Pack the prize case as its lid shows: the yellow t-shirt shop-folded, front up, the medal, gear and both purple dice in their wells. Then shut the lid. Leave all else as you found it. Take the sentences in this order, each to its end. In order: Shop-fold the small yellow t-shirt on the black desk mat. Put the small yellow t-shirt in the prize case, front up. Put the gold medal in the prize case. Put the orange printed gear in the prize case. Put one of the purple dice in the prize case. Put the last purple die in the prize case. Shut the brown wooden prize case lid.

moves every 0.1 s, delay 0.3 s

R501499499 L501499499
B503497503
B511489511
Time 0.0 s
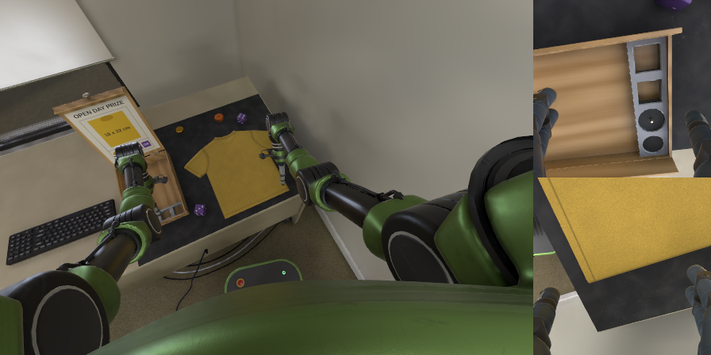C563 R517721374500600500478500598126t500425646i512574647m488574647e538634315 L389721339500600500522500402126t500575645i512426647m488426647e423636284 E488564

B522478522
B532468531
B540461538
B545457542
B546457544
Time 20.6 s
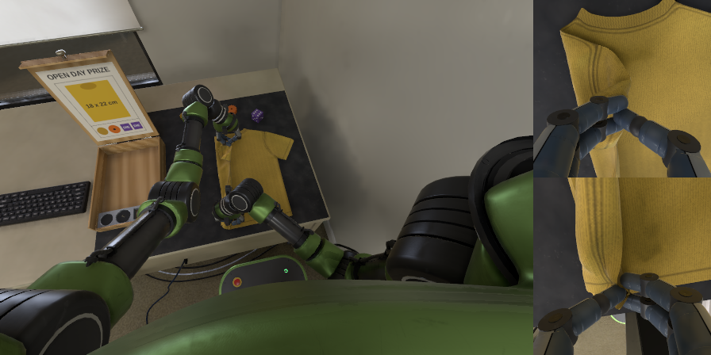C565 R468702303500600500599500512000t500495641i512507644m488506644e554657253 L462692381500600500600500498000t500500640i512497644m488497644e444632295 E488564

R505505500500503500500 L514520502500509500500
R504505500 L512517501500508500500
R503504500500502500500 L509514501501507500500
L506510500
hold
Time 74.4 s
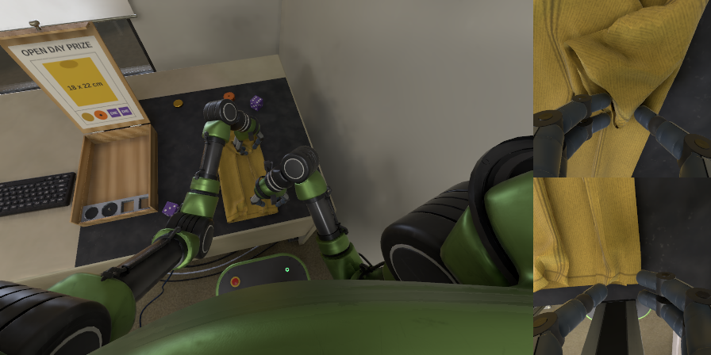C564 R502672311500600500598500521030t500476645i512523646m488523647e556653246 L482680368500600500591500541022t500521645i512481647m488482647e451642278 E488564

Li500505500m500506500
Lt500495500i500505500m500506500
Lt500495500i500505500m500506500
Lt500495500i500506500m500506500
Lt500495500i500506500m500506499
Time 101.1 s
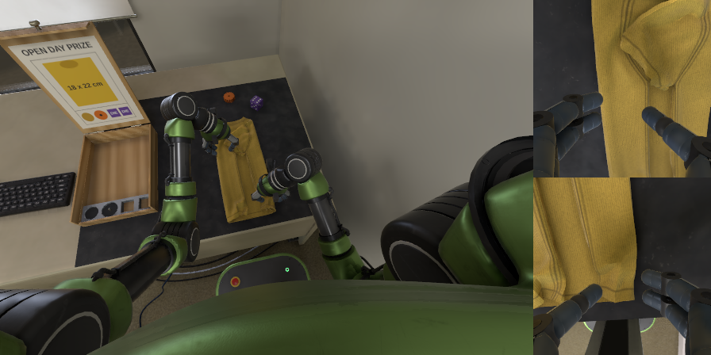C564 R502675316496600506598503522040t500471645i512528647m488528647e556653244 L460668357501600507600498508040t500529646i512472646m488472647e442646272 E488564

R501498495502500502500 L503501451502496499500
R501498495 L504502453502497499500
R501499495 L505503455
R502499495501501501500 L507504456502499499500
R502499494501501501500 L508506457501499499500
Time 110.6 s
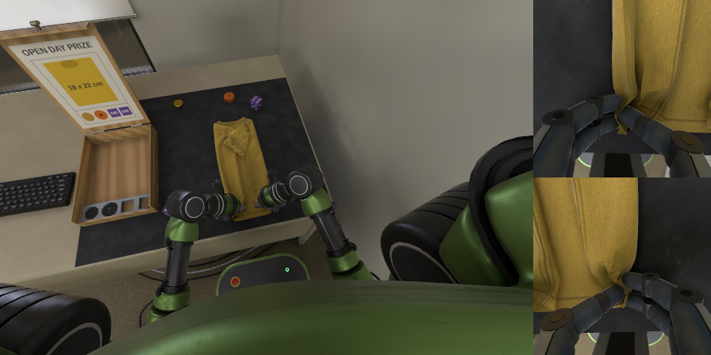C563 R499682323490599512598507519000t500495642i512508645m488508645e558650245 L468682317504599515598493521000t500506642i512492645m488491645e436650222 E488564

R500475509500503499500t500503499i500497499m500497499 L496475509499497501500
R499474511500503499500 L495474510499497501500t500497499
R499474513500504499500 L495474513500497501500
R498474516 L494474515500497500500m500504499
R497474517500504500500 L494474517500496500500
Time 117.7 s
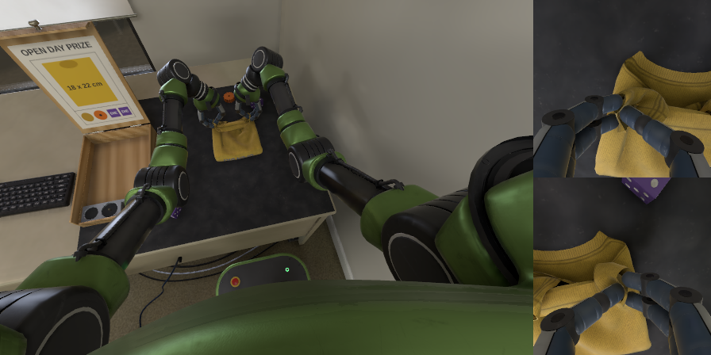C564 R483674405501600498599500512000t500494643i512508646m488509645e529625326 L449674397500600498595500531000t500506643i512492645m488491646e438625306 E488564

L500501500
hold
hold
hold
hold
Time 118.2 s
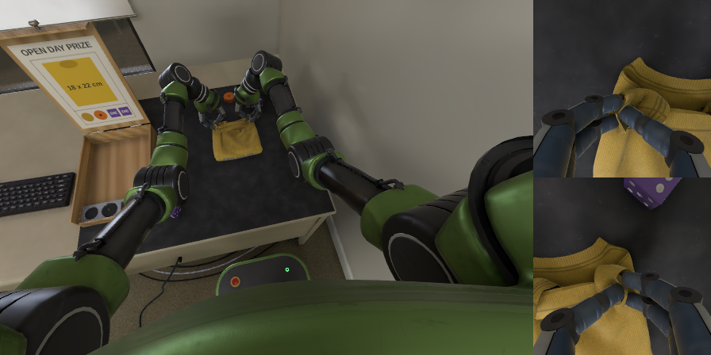C564 R482677406501600500599499513000t500494643i512508646m488509645e528625326 L448677398500600500595500530000t500506643i512492645m488491646e438625307 E488564

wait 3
R501497497 L500496497
R501495495499500500500 L501494495499500500500
R502491492498499500500 L501491492498500500500
R503489490497499500500 L502489489497501500500
R503488489496499500500 L502488488497501500500
R503488488496500499500 L503488487496500499500
R502490488495500499500 L502489488496500499500
R502491489495500499500 L502491489495500499500
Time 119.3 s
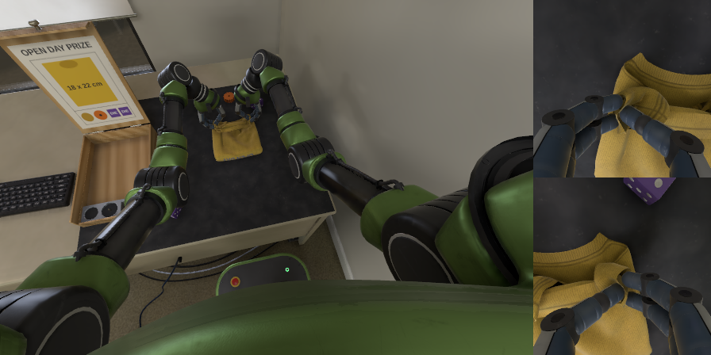C564 R483675404501600498599500513000t500494643i512508646m488509645e529626326 L449675396500600498595500530000t500506643i512492645m488491646e438626306 E488564

R502494490495500499500 L502493491495500499500
R502496492495500499500 L502496492495500499500
R502499493495500499500 L502498493495500499500
R501501494495500499500 L501501494494500499500
R501504495495500499500 L501504495494500499500
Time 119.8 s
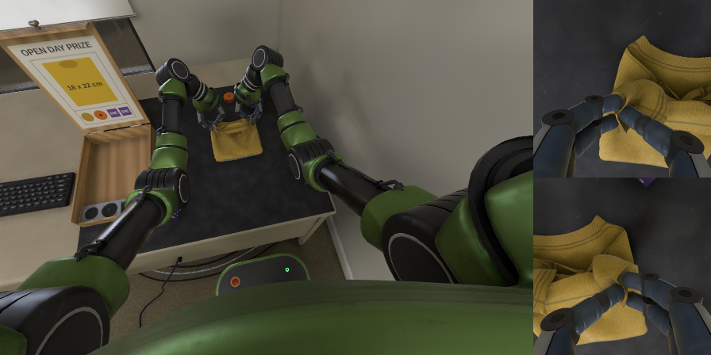C564 R484671400502600492599499513000t500494643i512508646m488509645e529626326 L449671392502600492595501530000t500506643i512492645m488491646e438626306 E488564

R501507496494500499500 L501507496494500499500
R501509497494500499500 L501510496495500499500
R501510497495500499500 L500510497495500499500
R500509498496500499500 L500510498
R500508498 L500508498497500499500
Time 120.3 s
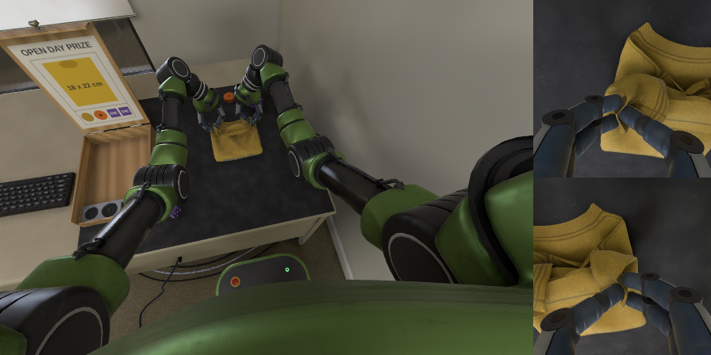C564 R484673398503599485599499513000t500494643i512508646m488509645e528624328 L450673390503599484595502530000t500506643i512492645m488491646e438624308 E488564

R500505499
L500502499
L500500499
hold
hold
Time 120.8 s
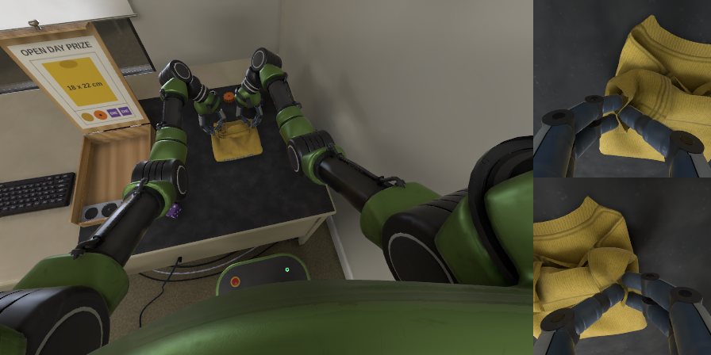C564 R484676398504598480599498513000t500494643i512508646m488509645e528622329 L450676390504598480595502530000t500506643i512492645m488491646e438622309 E488564

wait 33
R500496498 L500496498
R501492497 L500492497501499501500
R501486495501501500500 L501486495
R501482493 L502482493502498501500
R502477491502502500500 L502477491502498501500
R502474488502503500500 L503474489502497501500
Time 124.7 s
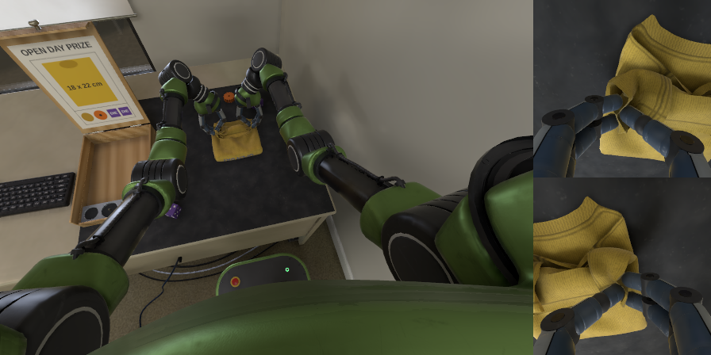C564 R484675398504598480599498513000t500494643i512508646m488509645e528622329 L450675390504598480595502530000t500506643i512492645m488491646e438622309 E488564

R503472486503503500500 L503472487502497501500
R503471485503503500500 L504472485502497501500
R504473483503503500500 L504473483503497501500
R504474482502503500500 L504474482503497501500
R504476481503503500500 L504476481503497501500
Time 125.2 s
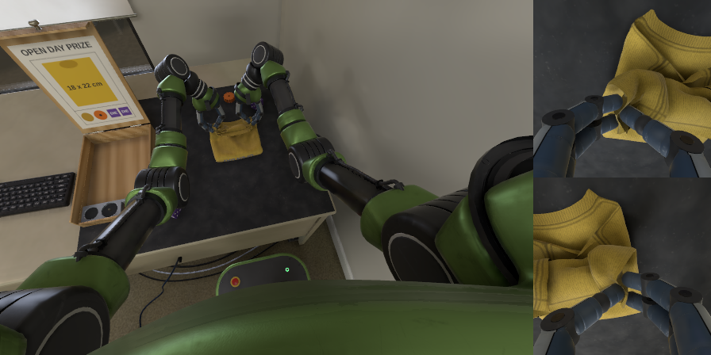C564 R485668395504598483599498511000t500494643i512508646m488509645e529626325 L451668387503598483594503533000t500506643i512492645m488491646e439626305 E488564

R504477480504503501500 L504478480504497501500
R505479479506503501500 L505479479505497501500
R506480477507503501500 L505480477507497502500
R506481475508503501500 L506481475508497502500
R506482473508503502500 L506482472508497502500
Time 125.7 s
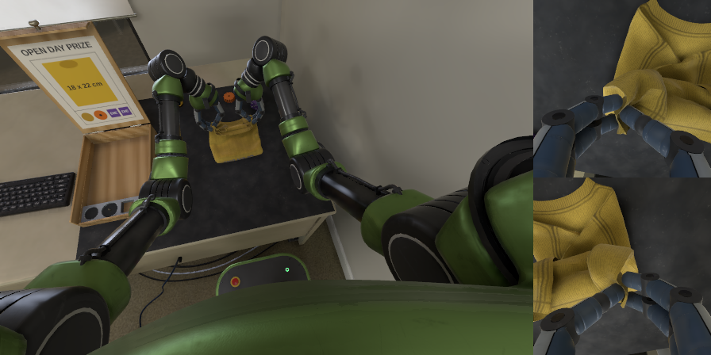C564 R486657388502599488600498506000t500494643i512508646m488509645e530633319 L452657380502599488593502537000t500506643i512492645m488491646e440633299 E488564

R507483471508503502500 L507483471508498502500
R507485470508503502500 L507485470508498502500
R507487471507502501500 L507487471507498502500
R506489473506502501500 L506489473507498501500
R505492478505501501500 L505492478505498501500
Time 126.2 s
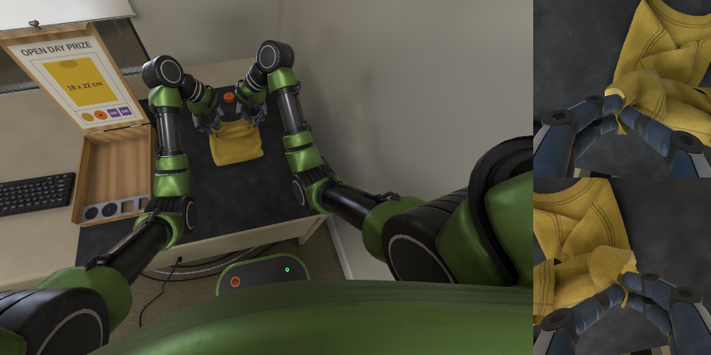C564 R489651379500600498600500502000t500494643i512508646m488509645e533640310 L454650371500600498591500541000t500506643i512492645m488491646e442640290 E488564

R504494483504501501500 L504494483504498501500
R503496489
L501498494
hold
hold
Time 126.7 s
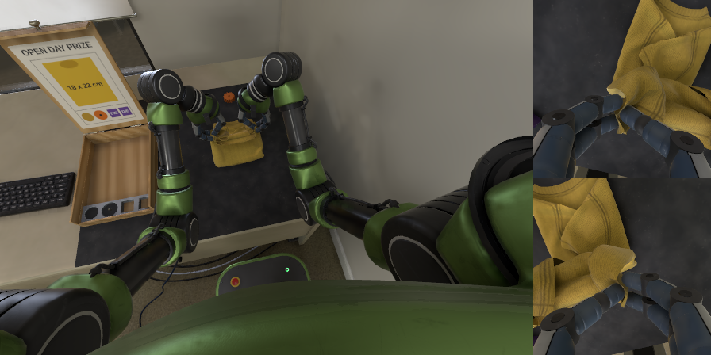C564 R490647371498600506600502500000t500494643i512508646m488509645e534644304 L456647363499600506590499543000t500506643i512492645m488491646e443644283 E488564

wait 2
R499500502 L500500501
R499501505499500500500 L499501504499501499500
R498503509498500499500 L498503509498501499500
R497504513496499499500 L497504513496502499500
R496507516495499499500 L496506517495502499500
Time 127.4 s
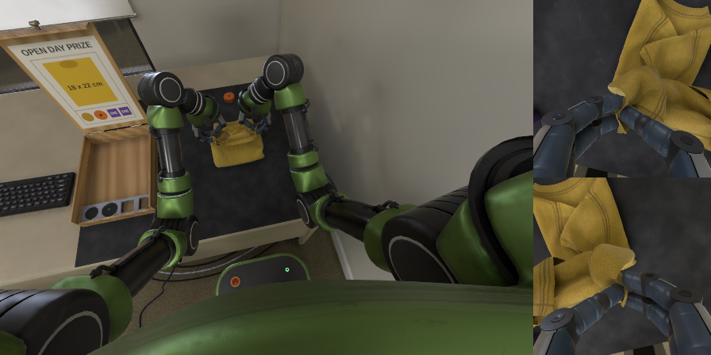C564 R491647370498600506600502500000t500494643i512508646m488509645e535644303 L457647362498600507590499543000t500506643i512492645m488491646e443644282 E488564

R495508520495498499500 L495508520494502499500
R495510521494498499500 L495509522494502498500
R494511522494498499500 L495511522494502498500
R494512522493498499500 L495512522494502498500
R494513522493498499500 L495513521493503498500
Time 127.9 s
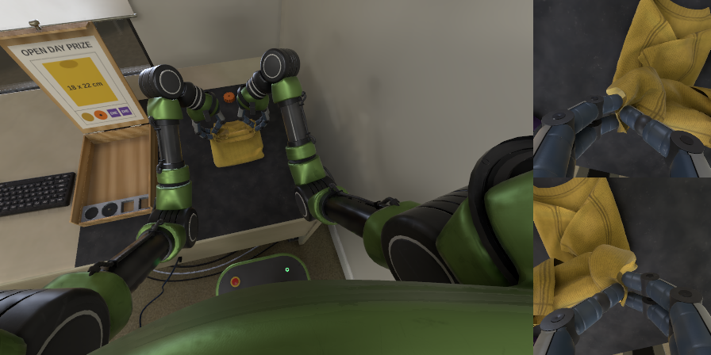C564 R489649376500600501600500501000t500494643i512508646m488509645e533641309 L455649368500600501591500541000t500506643i512492645m488491646e442640289 E488564

R495514520493498498500 L495514520493503498500
R496514519494498498500 L495514519493503498500
R496514518494497499500 L496514518494502499500
R497515517494498499500 L496515517494502499500
R497516516495498499500 L497516515495502499500
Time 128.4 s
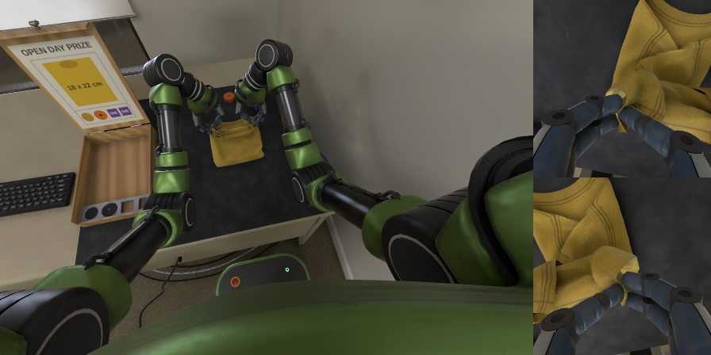C564 R487654384502600491600499504000t500494643i512508646m488509645e531635317 L453654376502600491592501538000t500506643i512492645m488491646e440634297 E488564

R497516515495498499500 L497516514495503498500
R497518513495497500500 L497518513496503498500
R497518513495497500500 L497518513496503498500
R497520512496497500500 L497520513496502499500
R497520512496498500500 L497520512496502499500
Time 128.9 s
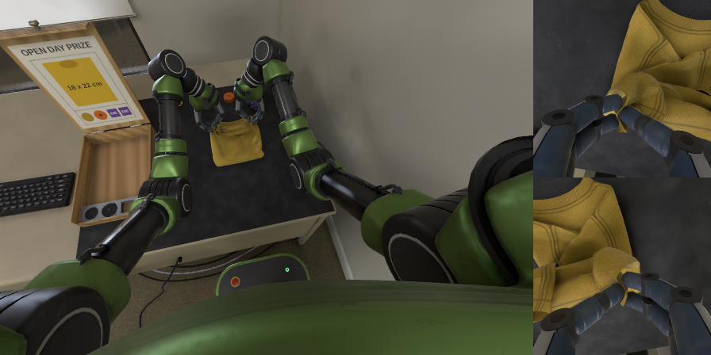C564 R486660390504599484600497507000t500494643i512508646m488509645e530630322 L452660382504599484593502535000t500506643i512492645m488491646e439630302 E488564

R498520510496498499500 L498520511496502499500
R498520509496498499500 L498520509496502499500
R498518508496498499500 L498518508497502499500
R499516506497498500500 L499517506497502499500
R499513504 L499513504
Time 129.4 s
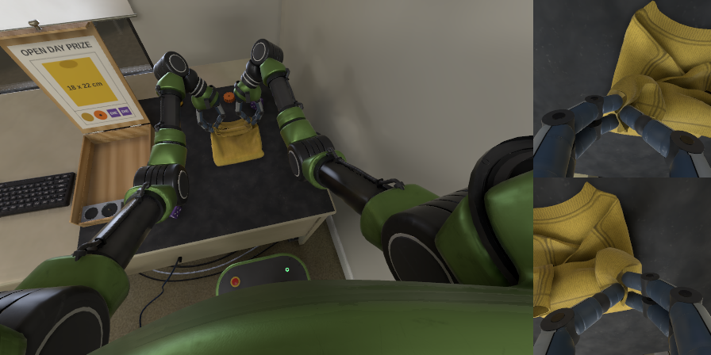C564 R485668395505597478599498510000t500494643i512508646m488509645e528624327 L451668387505597478595502532000t500506643i512492645m488491646e438624308 E488564

R500510502499499500500 L500509502498501499500
L500505500
hold
R500500499
hold
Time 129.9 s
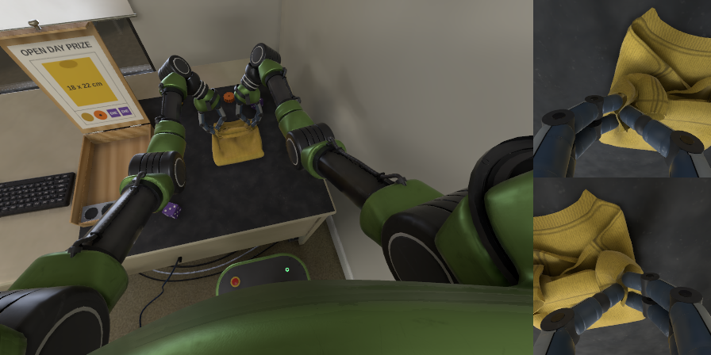C564 R484674397506596474599498513000t500494643i512508646m488509645e527618332 L450674390506596473595502530000t500506643i512492645m488491646e438617313 E488564

L500499499
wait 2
Ri500497499
Rt500498501i500501500m500501500 Lt500502500i500499500m500500499
R501499499t500489502i500509501m500508501 L499499499501500500500t500511501i500491501m500492500
Rt500483502i500514501m500513501 Lt500516502i500486501m500487501
Rt500484502i500513501m500513501 Lt500515502i500487501m500487501
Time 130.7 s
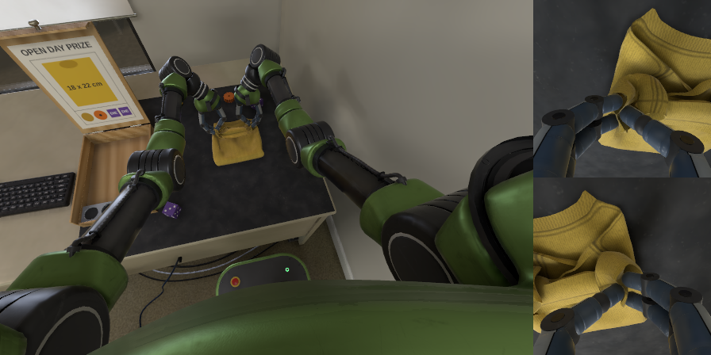C564 R484675397506596474599497513000t500494643i512508646m488509646e527618332 L450675390506596473596502530000t500507643i512492645m488491646e437617313 E488564

R502499499501500501500 L499499499501500500500m500492501
Rm500504500 L498499499
R502499500 L498499499502500501500
R501499500501500500500 L498499499
R501499501501500500500 L498499500502500501500
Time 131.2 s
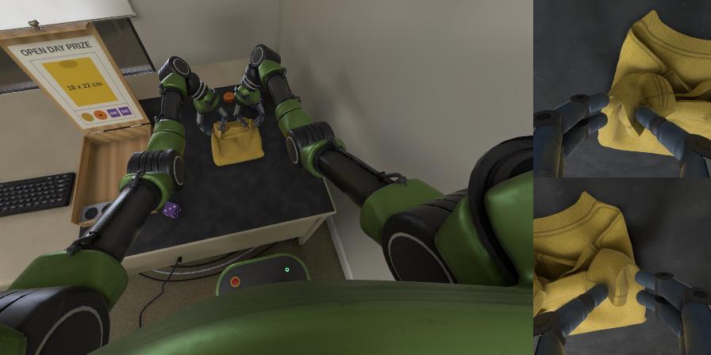C564 R485675398506596474599498513029t500476646i512522647m488523647e527618332 L450675390506596474596502530028t500523646i512478647m488478647e437617313 E488564

R501498501502500500500 L498499500503500501500
R501498502503500501500 L498499501504500501500
R501496503505500501500 L498497501505500501500
R501494504506500502500 L498494503506500501500
R500492505507500502500 L498492504506500501500
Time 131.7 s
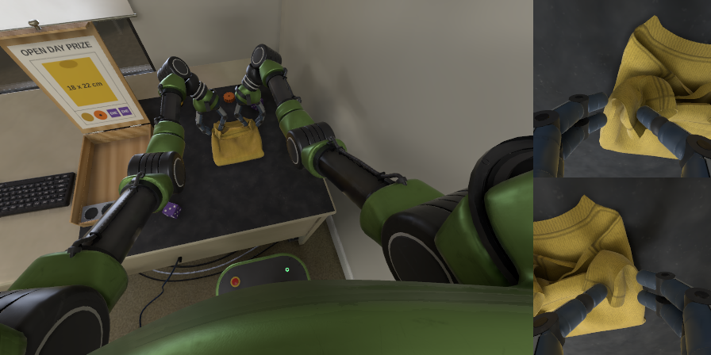C564 R485675398505597476599498513030t500476646i512523647m488523647e527618332 L449675391505597477595502530029t500524646i512477647m488478647e437619311 E488564

R500491505507500502500 L498490505507500501500
R500489505507500501500 L498490505507500501500
R500489504507500501500 L498489504507500502500
R500488502506500501500 L499488502506500502500
R500488500506500501500 L499487500505500501500
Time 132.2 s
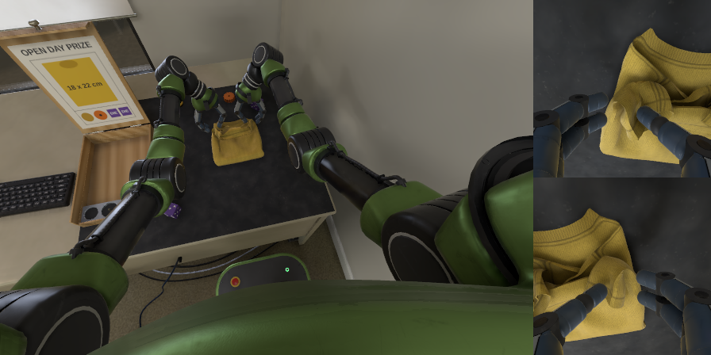C564 R485672401503599484599499513030t500476646i512523647m488523647e528621330 L448672393504599485595501530029t500524646i512477647m488478647e437622309 E488564

R501487499505500501500 L500487498504500501500
R501487498504500501500 L499487497504500501500
R502486497504500501500 L499486497504500501500
R502485497504500501500 L500485497504500501500
R503485496504500501500 L500485496504500501500
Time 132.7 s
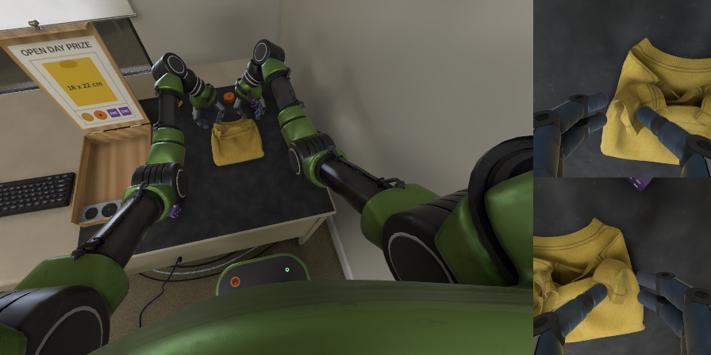C564 R485669402502600491599499513030t500476646i512523647m488523647e529624328 L448669393502600491595501530029t500524646i512477647m488478647e437624307 E488564

R503485496 L500485495504500501500
R502486496503500501500 L500486495
R502486496503500500500 L500487495503500500500
R502488496503500500500 L500488495
R502489495 L500490495502500500500
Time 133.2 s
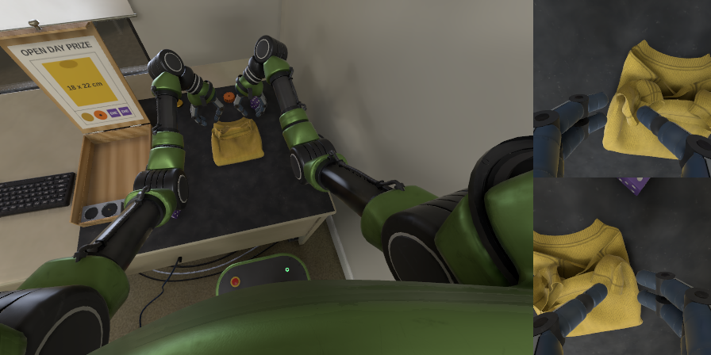C564 R486663401500600496599500513030t500476646i512523647m488523647e530626325 L447663393501600497595501530029t500524646i512477647m488478647e438626305 E488564

R502492495 L500491495
R501493496501500501500 L500493496502500501500
hold
hold
L500498499500500500500
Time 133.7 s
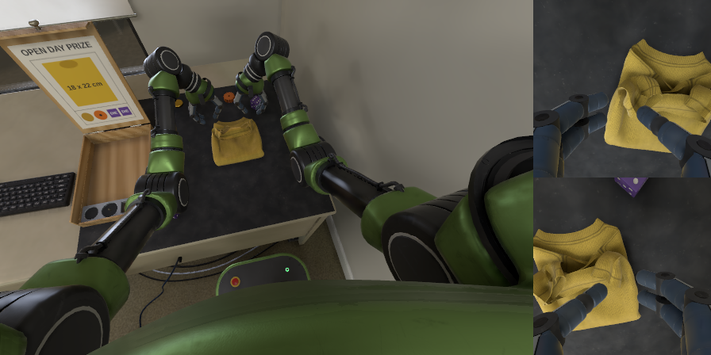C564 R486659400500600499599500513030t500476646i512523647m488523647e530628324 L447659391500600500595500530029t500524646i512477647m488478647e438628303 E488564

hold
L500499499
hold
Rt500496500i500504500m500504500 Lt500504500i500496500m500496500
R500499497t500488500i500512500m500512500 L498499497t500507500i500493500m500493500
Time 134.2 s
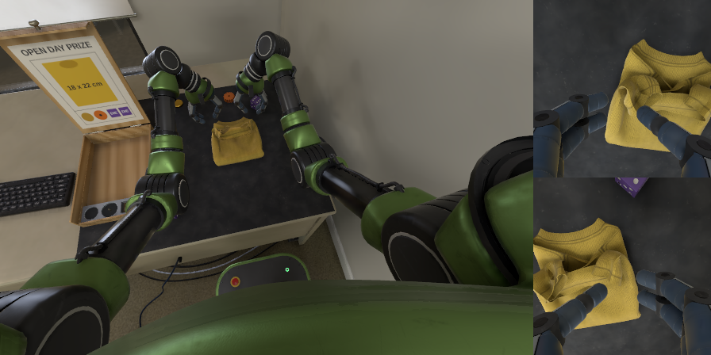C564 R486659400499600499599501513030t500476646i512523647m488523647e530628324 L447659391500600500595500530029t500524646i512477647m488478647e438628303 E488564

R500499495501499500500t500480500i500520500m500520500 L496500495501500500500m500493500
R500499493t500475500i500525500m500525500 L493500491
R499499490502499500500t500479500i500522500m500522500 L491501488502501500500i500498500
R498499488503499500500 L488501485
R497500485503499500500t500494499 L486502483502502501500
R496501483504498500500 L483502480503502501500
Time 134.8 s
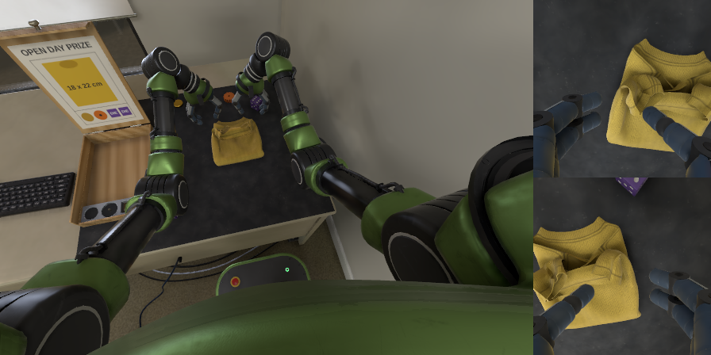C564 R485657394499600500599501513073t500454646i512544647m488544647e529628318 L445657385500600501595500530043t500531646i512471647m488471647e436628297 E488564

R495501482504498500500 L482503477503502501500
R495502481504498500500 L483504475503502501500
R494501481504498501500 L485505474503502501500
R492503480504498501500 L488505474504502501500
R489504480504498501500 L491505474504502501500
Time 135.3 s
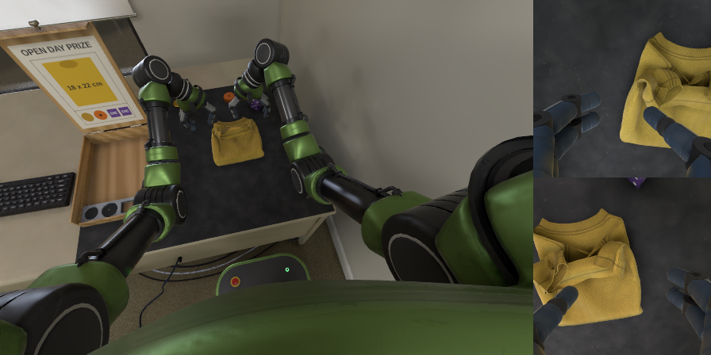C564 R485659394499600504599500515092t500445645i512554647m488554647e531633318 L441660384499600504596500528043t500531646i512470647m488470647e435634296 E488564

R487507479504498500500 L494505474503502501500
R485508479504498500500 L496506474503502501500
R484510479504498501500 L498507475503502501500
R483511479504498501500 L499507475503502501500
R484512482504498501500 L499508474503502501500
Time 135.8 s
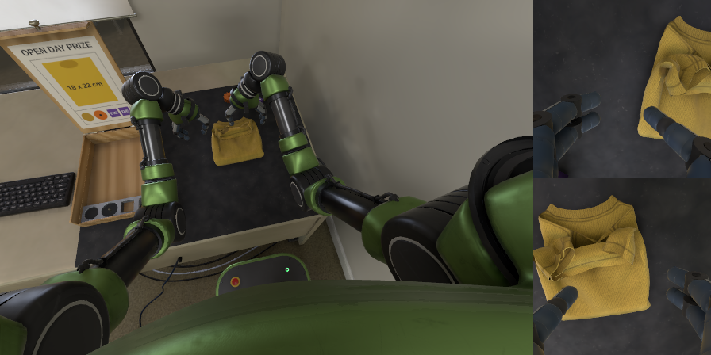C564 R482660387498600509598500518092t500445645i512554647m488554647e531638311 L436662375498600509597499525043t500531646i512470647m488470647e434641287 E488564

R485514484504498501500 L499508474503502501500
R488515489504498501500 L499509474503502501500
R491516492 L499509475503502501500
R494517495503499501500 L500510475503502501500
R496518497 L500510475503502501500
